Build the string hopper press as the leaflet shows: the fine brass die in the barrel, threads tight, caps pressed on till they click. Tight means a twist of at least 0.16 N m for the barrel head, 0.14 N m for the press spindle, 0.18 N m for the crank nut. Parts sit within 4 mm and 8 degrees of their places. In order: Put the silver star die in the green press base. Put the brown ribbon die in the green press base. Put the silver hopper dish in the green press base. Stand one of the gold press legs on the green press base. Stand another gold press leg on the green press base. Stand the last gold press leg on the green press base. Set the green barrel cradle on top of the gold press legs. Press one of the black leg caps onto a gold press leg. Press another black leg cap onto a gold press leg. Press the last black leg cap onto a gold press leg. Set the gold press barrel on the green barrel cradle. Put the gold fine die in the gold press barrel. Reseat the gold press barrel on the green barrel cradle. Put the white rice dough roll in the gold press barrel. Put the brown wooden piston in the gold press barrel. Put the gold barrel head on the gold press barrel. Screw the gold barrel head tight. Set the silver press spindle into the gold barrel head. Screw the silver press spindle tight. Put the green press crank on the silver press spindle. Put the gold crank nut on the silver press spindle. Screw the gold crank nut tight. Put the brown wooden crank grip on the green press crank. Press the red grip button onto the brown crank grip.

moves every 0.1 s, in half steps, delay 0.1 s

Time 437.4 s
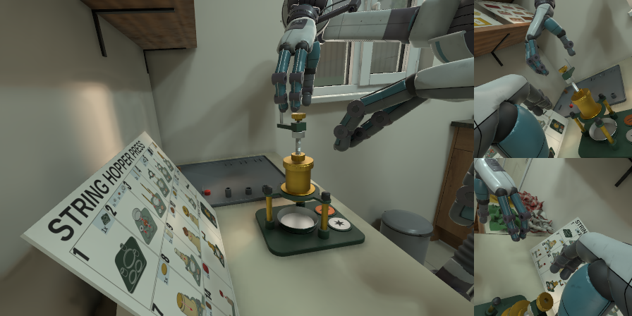C519 R533512365500600500445500417082t521508653i533611655m509610654e581449496 L549531311473590535554544428119t521514652i530370654m506370654e644442197

Rt500510500i500489500m500489500
Rt500509500i500490500m500489500
Rt500509500i500490500m500489500
Rt500508500i500489500m500489500
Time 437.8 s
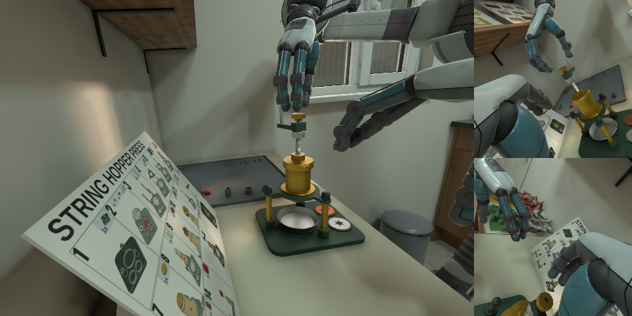C519 R533512365500600500445500417057t521520653i533598655m509596655e581449496 L549531311473590535554544429119t521514652i530370654m506370654e644442197

Rt500507500i500495500m500495500
Rt500502500i500495500m500496500
Rt500503500i500497500
Rt500502499m500497499
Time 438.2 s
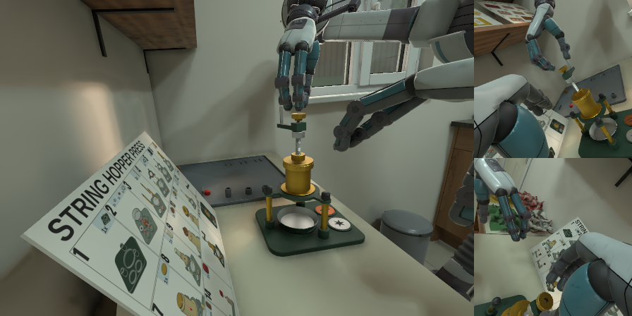C519 R533512365500600500445500417040t521527653i533588655m509587655e581449496 L549531311473590535554544428119t521514652i530370654m506370654e644442197

Rt500501500m500499500
R500512500t500501500
R500526497503500500500m500501500
R500532497e493504495
R499526498
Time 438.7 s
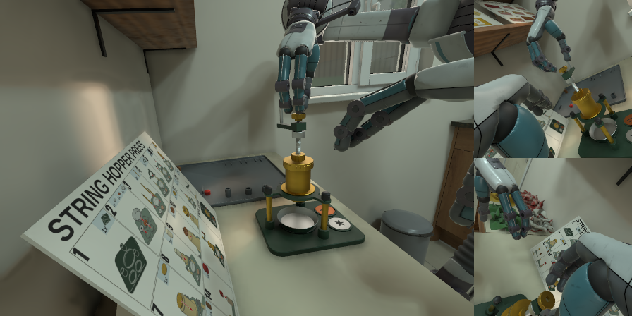C519 R533516365500600501445501417038t521529653i533587655m509587654e580450495 L549531311473590535554544428119t521514652i530370654m506370654e644442197

R498514501
hold
hold
hold
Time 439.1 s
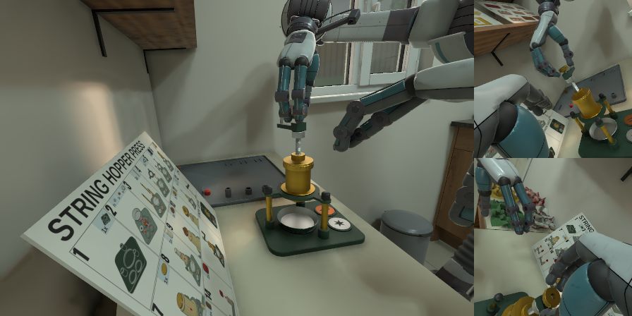C519 R533518365500600501445501417038t521529653i533587655m509587654e580451495 L549531311473590535554544428119t521514652i530370654m506370654e644442197

Rt500501500i501498500m500499500
Rt500505500i501494500m500496500
Ri500494500
Rt500505500i500494500m500496501
Rt500504500i500494500m500496501
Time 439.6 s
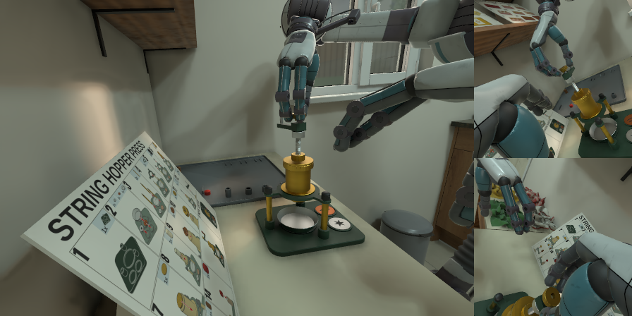C519 R532518365500600502445501417029t522533653i534582655m509584654e580451495 L549531311473590535554544428119t521514652i530370654m506370654e644442197

Rt500504500i500494500m500495500
Rt500504500i500499500m500494500
Rt500504500m500494499
Rt500499500m500495500
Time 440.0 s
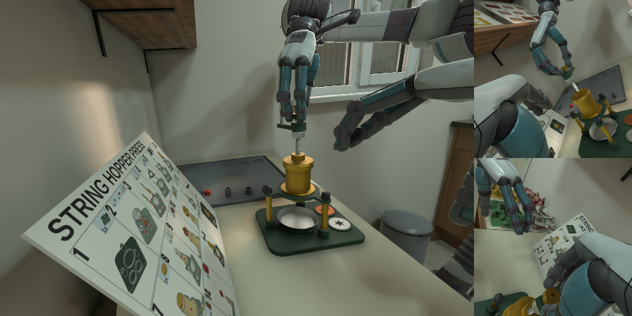C519 R533518365500600501445501417021t522537653i534579655m509578655e580451495 L549531311473590535554544429119t521514652i530370654m506370654e644442197

Rt500502499i499496499m500499499
Rt500508498i499493498m500497498
Rt501512497i499492498m500496498
hold
Rt501510498
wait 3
R501500502500518500500
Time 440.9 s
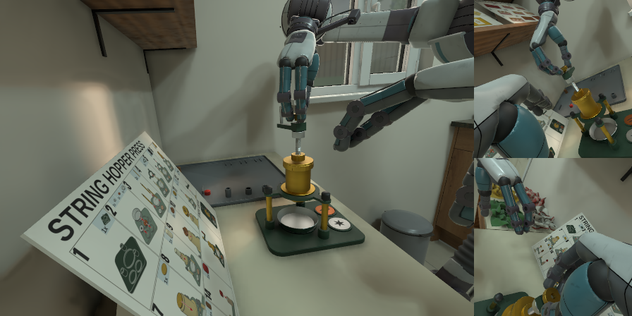C519 R533518365500600501445501417019t522538653i534577655m509577654e580451495 L549531311473590535554544428119t521514652i530370654m506370654e644442197

R501500502500538500500
R503500500498554501500
R502500499498566501500t501511497m500495498e482484473
R502500499500574500500t501512497i498492498m500494498
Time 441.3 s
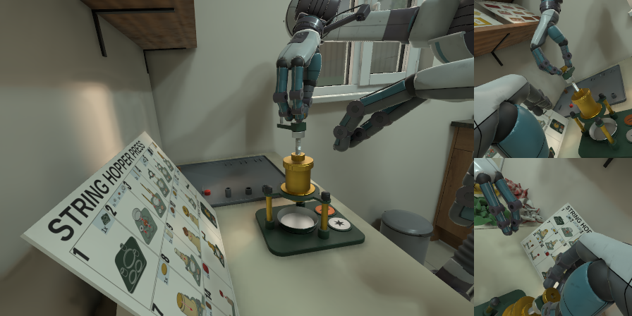C519 R533518365500600501423501436018t521538653i534578655m509577655e579449493 L549531311473590535554544428119t521514652i530370654m506370654e644442197

R503502497501580502500t502513496m499494497
R502502499501582502500e455474430
R500502497501584502500i499491497
R500500497503584500500m500494498
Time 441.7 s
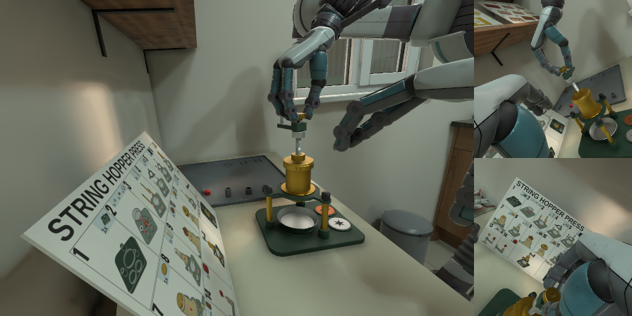C519 R533518365500600500401500488018t521539653i534578655m508576654e570445481 L549531311473590535554544428119t521514652i530370654m506370654e644442197

R502500496503584500500e450480403
R500500497503584500500
R500500497503584500500e467448396
R502502496503582500500e485402386
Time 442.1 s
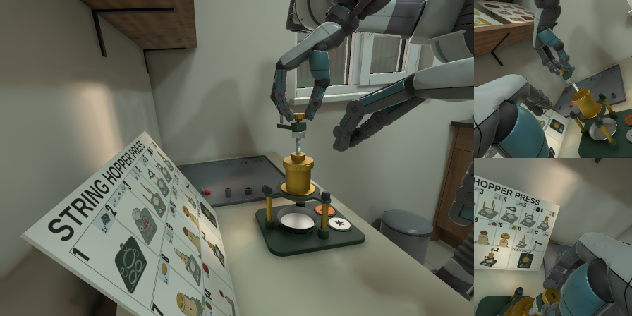C519 R533518364500600499412500547017t521538653i535577655m509576654e562440462 L549531311473590535554544428119t521514652i530370654m506370654e644442197

R500500497503580500500e496398389
R500500497503568500500e502420408
R499500498503554497500e502448429
R497500500502544499500e504458444
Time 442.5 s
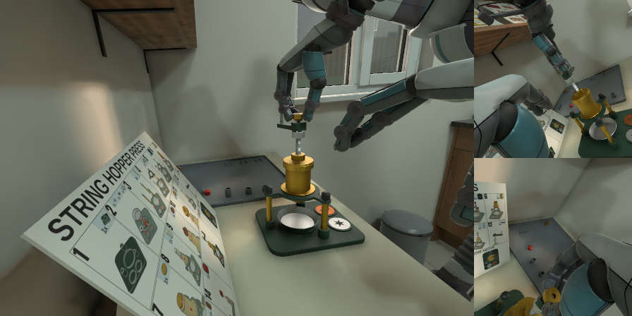C519 R533518364499600500447499585017t521539653i535577655m509576654e562423444 L549531310473590535554544428119t521514652i530370654m506370654e644442197

R498500501502538499500e506466452
R500500500502524499500
hold
hold
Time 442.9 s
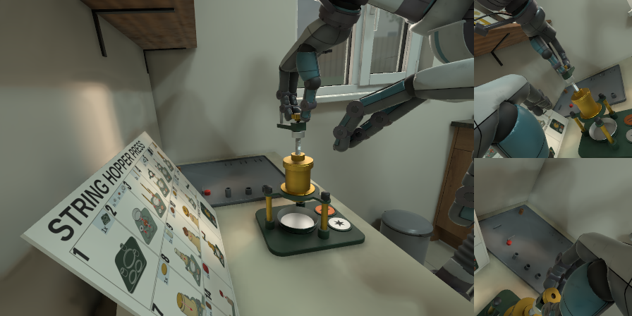C519 R533518364500600501467499594017t521538653i535577655m509576654e562419439 L549531310473590535554544428119t521514652i530370654m506370654e644442197

R500500500500500500500
R500500500
Rt502510498i498494499m500496499
R500500500500498500500t501503499i499498499m500499499
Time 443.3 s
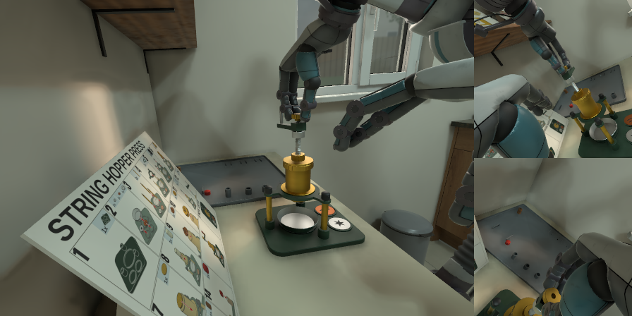C519 R533518364500600501467499594017t521538653i535577655m509576654e563419438 L549531311473590535554544428119t521514652i530370654m506370654e644442197

R500500500499492498500t500499500i500500499m500501500
R500500500499476498500i500501500e508492515
R500500500500460500500t500499500m500501500
R503500500500440500500t500499500i500501500m500501500
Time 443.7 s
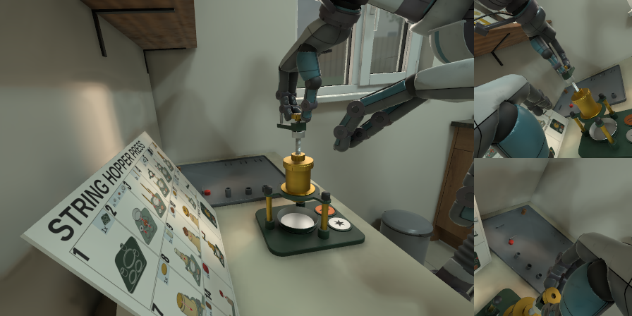C519 R532518364501600501456499590021t521537653i535578655m508577654e564417441 L549531311473590535554544429119t521514652i530370654m506370654e644442197

R503500500500424500500t500497500i500503500m500503500e522490558
R501500502498418501500t500496500i500504500m500504500
R501498502498416501500i500503500
R501500502499416498500t500499500m500502500e531512593
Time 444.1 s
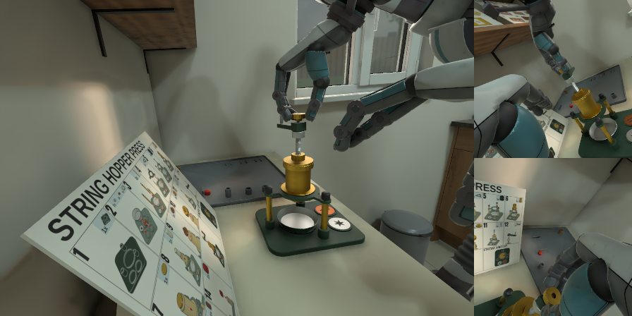C519 R533518364500600502416499555027t521533653i535582655m508581654e568417455 L549531311473590535554545429119t521514652i530370654m506370654e644442197

R500500503497416500500
R500500503497416500500i499500500e540520598
R501500504497416500500
R500498503497418500500e542528591
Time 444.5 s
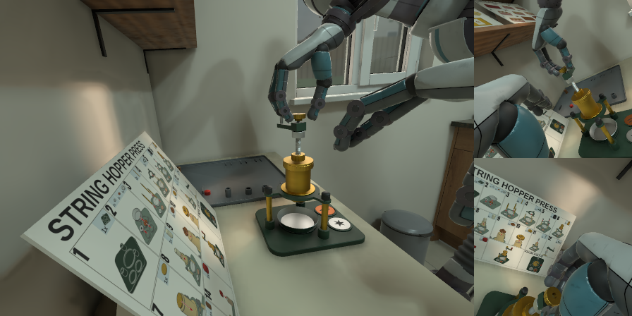C519 R533519364500600502400501497029t521533653i534583655m508582654e575421473 L549531311473590535554544429119t521514652i530370654m506370654e644442197

R498498504497418500500
R497500503497422500500
R497502503497426497500e528520550
R496500501497434497500
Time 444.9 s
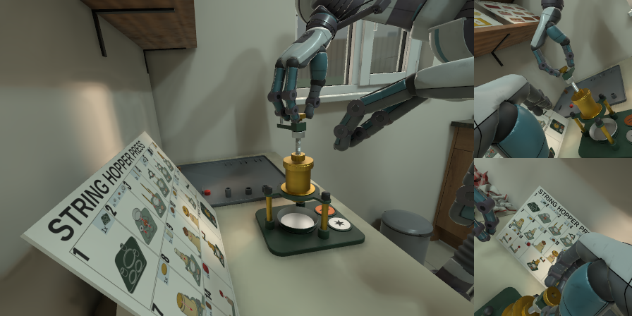C519 R533519365499600502418501443029t521533653i534583655m508582654e582426486 L549531311473590535554544429119t521514652i530370654m506370654e644442197

R494498500496440498500m501500500
R497500500496446498500
R497498500499448498500
R498500501499450498500
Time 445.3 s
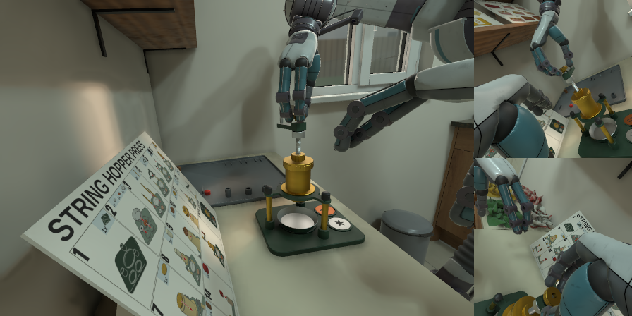C519 R533518365499600501450501414029t521533653i534583655m509582654e583430490 L549531311473590535554544429119t521514652i530370654m506370654e644442197

R498502501500448497500e484554509
R497502503500444497500
R497500500500438497500e472564495
R499500498500432497500
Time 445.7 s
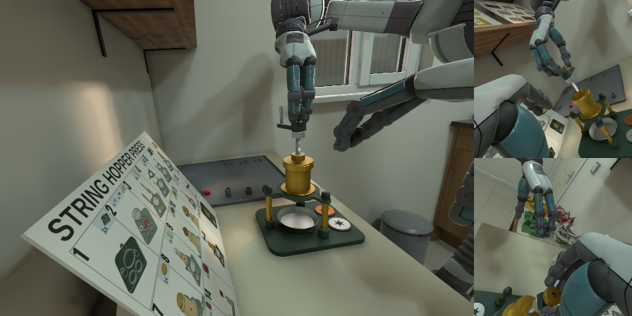C519 R533518365499600501487501401029t521533653i534583655m509582654e579442491 L549531311473590535554544428119t521514652i530370654m506370654e644442197

R497500497500430497500e460554469
R499500496500440497500
R500500497502454496500
R503502497502474496500
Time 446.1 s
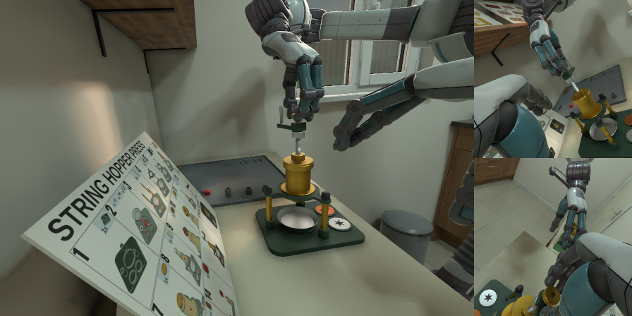C519 R532518365499600500532501405029t521533653i534583655m509582654e572451486 L549531311473590535554544428119t521514652i530370654m506370654e644442197

R502500499
hold
hold
R500500500500502500500t500501500i500498500m500498500
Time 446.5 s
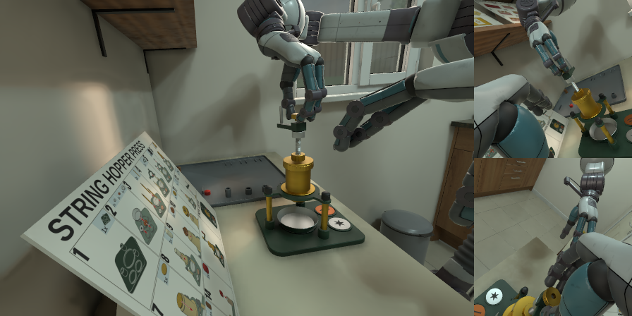C519 R532518365500600501539501408029t521533653i534583655m509582654e571452485 L549531311473590535554544428119t521514652i530370654m506370654e644442197

R500500500500504500500t500505500i500494500m500495500e503492500
hold
R500500500500502500500i500494500m500495500
R498502501500502500500t500499500i500498500m500499500
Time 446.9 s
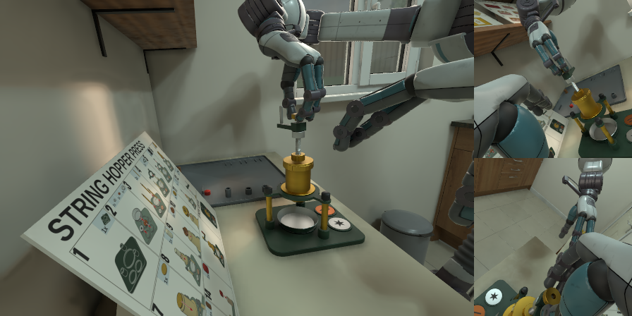C519 R532518365500600501538501407022t521536653i534578655m509579655e572451485 L549531311473590535554544428119t521514652i530370654m506370654e644442197

R498500501500506500500t501504499i499497499m499498499
R498500501500520500500t501510497i499495498m499496498
R500500503500536500500t502514496i499493497m499494497
R500500503500554500500e532462530
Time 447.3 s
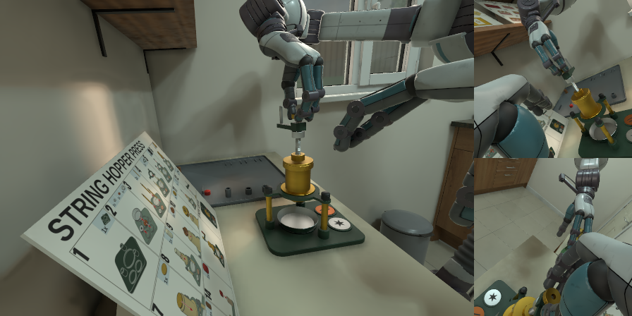C519 R532518365500600501528501404019t521538653i534577655m509577654e574449487 L549531311473590535554544429119t521514652i530370654m506370654e644442197

R501500502498568501500t501512497i499492498m500494498
R503498500498570501500e537432518
R503498500498566501500
R502498499498560501500
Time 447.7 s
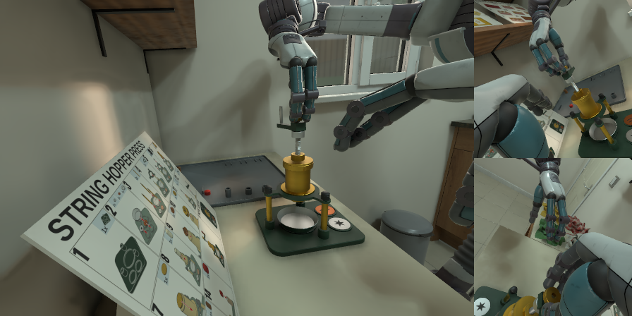C519 R533518365501600501482502402018t521538652i534577655m509577654e581437491 L549531311473590535554544428119t521514652i530370654m506370654e644442197

R502500499498554501500
R502498499500552503500e517434483
R500498500500552503500
R502500499500554503500
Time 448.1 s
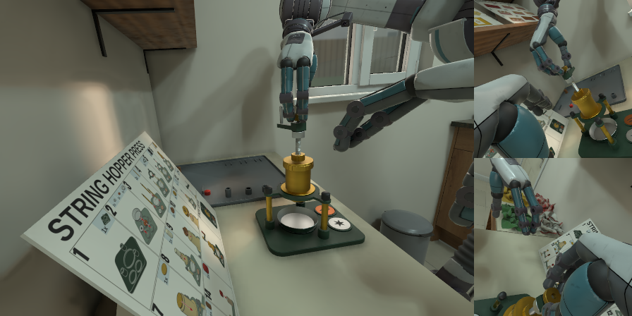C519 R533519365501600501445501416018t521538652i534577655m509577654e584424488 L549531311473590535554544428119t521514652i530370654m506370654e644442197

R503500500501558502500e496474477
R503500500501564502500
R502500499501572502500e479480460
R502500499501578502500e471474443
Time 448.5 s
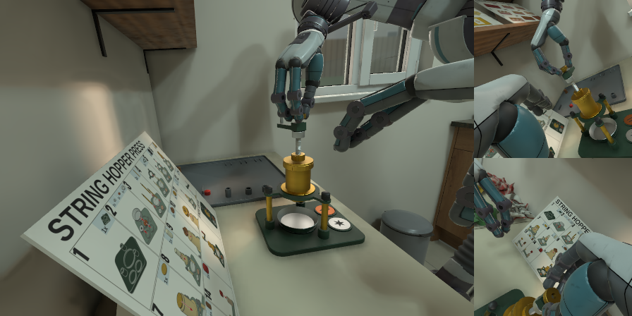C519 R533519365500600500415501447018t521538652i534577655m509577654e582421482 L549531311473590535554544429119t521514652i530370654m506370654e644442197

R502500499501582502500
R502500496501584502500e461470410
R500500497503584500500
R500500497503584500500e463472394
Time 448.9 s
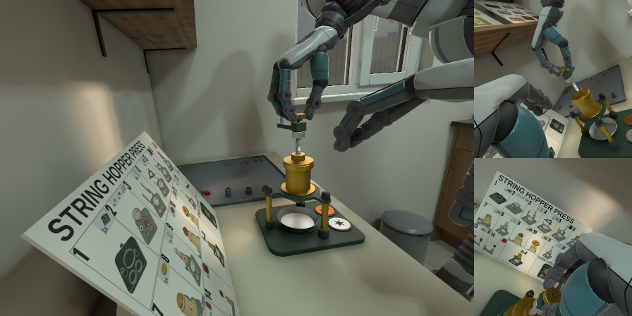C519 R533518365500600499400500504018t521538652i535577655m509577654e575415466 L549531311473590535554544428119t521514652i530370654m506370654e644442197

R502500499503586500500
R502500499503586500500e468484400
R500500497503584497500
R500500497503582497500e476496418
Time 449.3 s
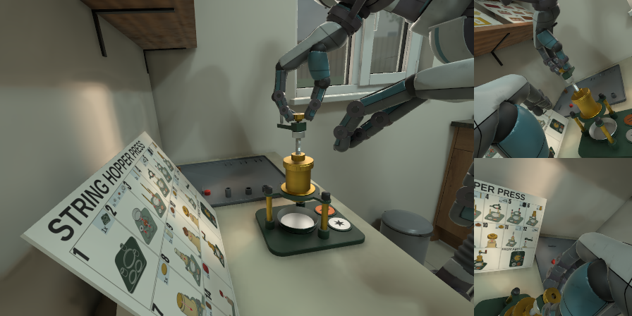C519 R533518364499600499420500561018t521538652i534577655m509577654e568413448 L549531311473590535554544428119t521514652i530370654m506370654e644442197

R500502497503578497500t503512497
R502500499504564499500
R500500500502546499500
R500500500502524499500
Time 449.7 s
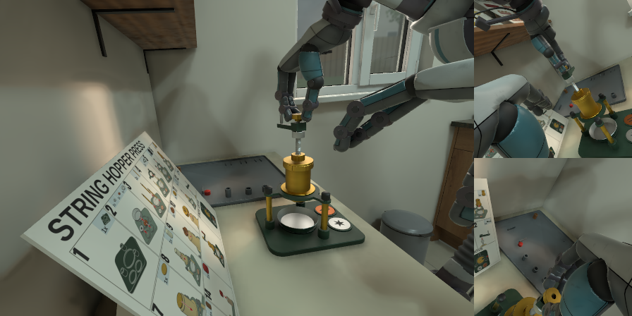C519 R533518364499600500460499592018t521538653i534576655m509577654e565414438 L549531311473590535554544428119t521514652i530370654m506370654e644442197

hold
R500500500502502499500
R500500500
hold
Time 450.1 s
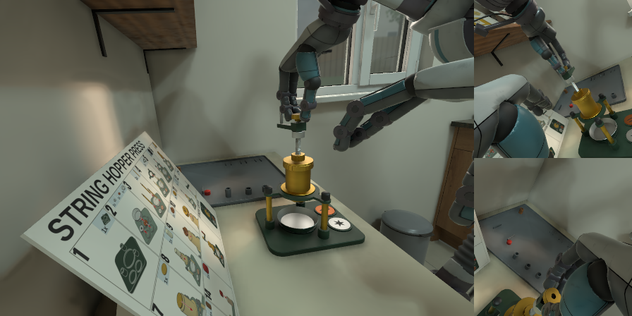C519 R532518364500600501467499594018t521538653i534576655m509576654e564415437 L549531311473590535554544428119t521514652i530370654m506370654e644442197

Rt502509498i498494498m500496499
R500500500500498500500t501503499i499498499m500499499
R500500500500492500500t500499500i500501500m500501500
R502500499500476500500
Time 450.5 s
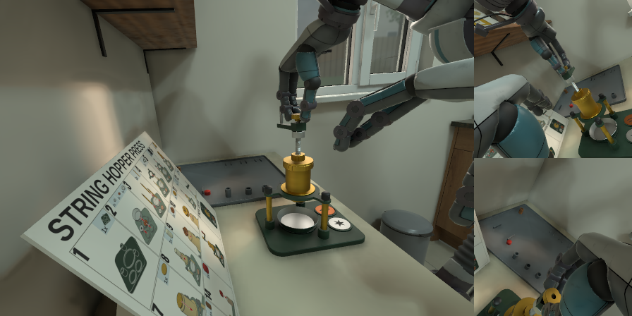C519 R532518364500600501464499593020t521537653i534577655m509577654e564415437 L549531311473590535554544428119t521514652i530370654m506370654e644442197

R502500499500460500500t500499500i500501500m500501500e511488522
R502500499500440500500t500499500m500501500
R501498502500424500500t500497500i500503500m500503500
R503500503500416500500t500496500i500503500m500503500e525498574
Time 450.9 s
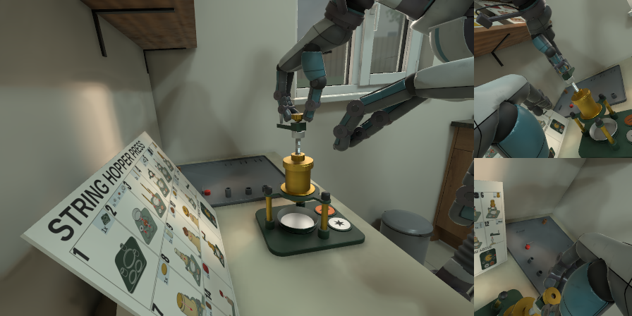C519 R533519364500600501430499572024t521535653i534579655m509580654e567413445 L549531310473590535554544429119t521514652i530370654m506370654e644442197

R503500503500416500500t500497500m500503500
R501500502499416498500t500499500i500502500m500502500e531508590
R500498503497416500500t500501500
R500498503497416500500e537524603
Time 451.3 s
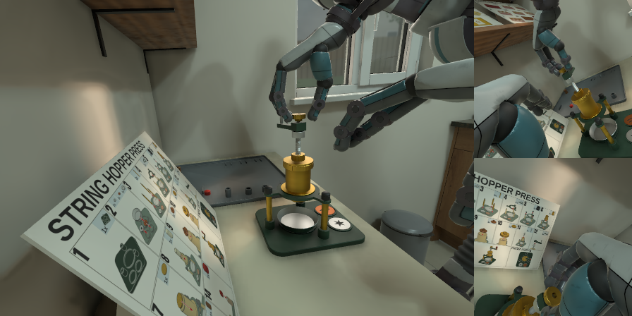C519 R533518364500600502402500519029t521533653i534582655m509583654e573414462 L549531311473590535554545429119t521514652i530370654m506370654e644442197

R501502504497416500500
R500498503497416500500i499500500e541530592
R498500504497416500500
R497498503496422498500t500500501e534524563
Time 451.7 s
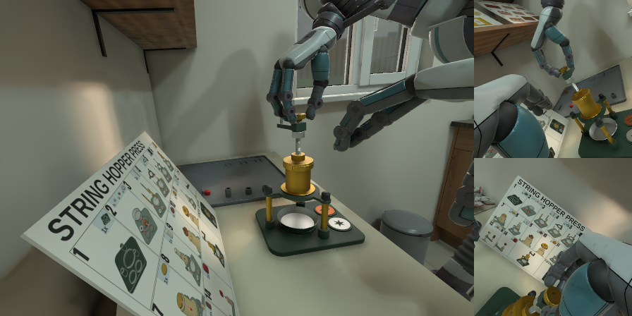C519 R533519365499600503409501459028t521534653i534583655m509583654e580420480 L549531311473590535554544429119t521514652i530370654m506370654e644442197

R497500503497430497500
R497500500497438497500
R497502500497442497500e510514523
R497500500497446500500
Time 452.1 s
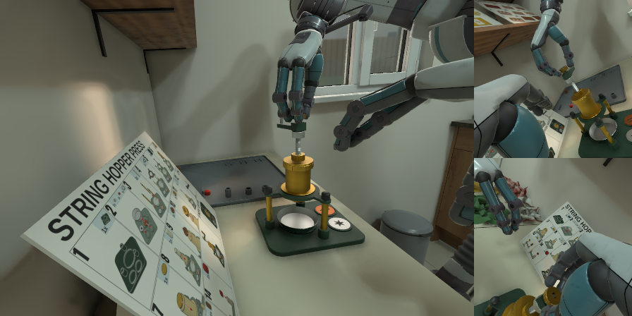C519 R533519365500600502438502422028t521534654i533583655m509583654e584422486 L549531311473590535554544429119t521514652i530370654m506370654e644442197

R497498500497450500500
R498500501497452497500
R497500503499450496500
R496502501500444497500e477570510
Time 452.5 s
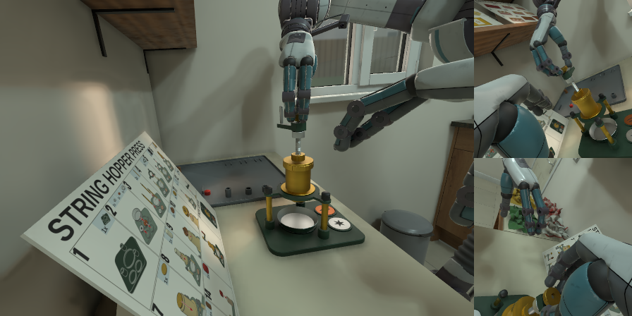C519 R533518365499600501470501405028t521534654i533583655m509583654e582432490 L549531311473590535554544428119t521514652i530370654m506370654e644442197

R497502500500438497500
R499500498500432497500e465568488
R499502498500428497500
R499500498500438497500e463542466
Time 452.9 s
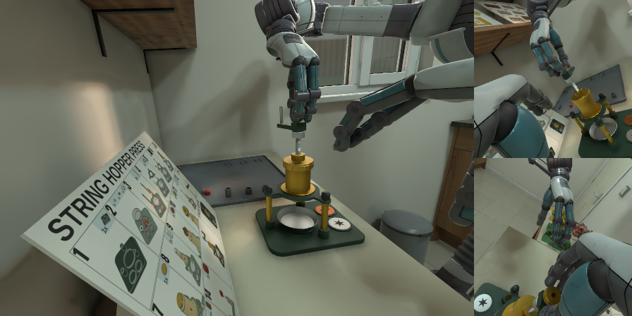C519 R532519365499600501518501402028t521534654i533583655m509583654e576446488 L549531311473590535554544428119t521514652i530370654m506370654e644442197

R500500497500454497500
R502498496500474497500
hold
hold
